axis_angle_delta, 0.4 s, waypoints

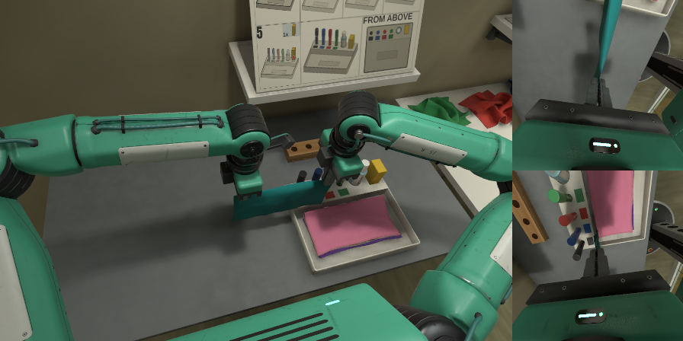R 436 -273 1000, 0 1 -100, -100 1 0, 3. L 441 -63 1004, -1 1 -100, -100 1 1, 3. Base. Camera 110 36 1601, 53 -20 -82, -27 -96 6

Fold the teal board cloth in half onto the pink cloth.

right position: -0.4 -8.8 0.0; rotation: -0.99 0.17 -0.01 0.4; gripper: 0.0
left position: -0.3 -8.8 0.0; rotation: -0.98 -0.18 0.09 0.4; gripper: 0.0
base: 0.0 0.0 0.0
